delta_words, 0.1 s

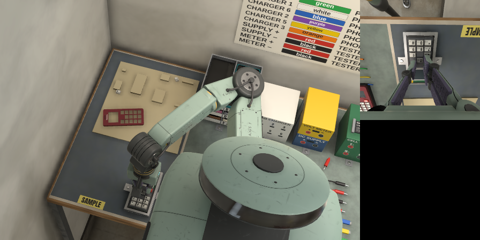R -27 1480 641, -1 100 0, -96 -1 27, 17. Base. Camera 1525, 5 86 51, 100 -5 0

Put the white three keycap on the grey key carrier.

R up 5 away 1 open 11 B500500500
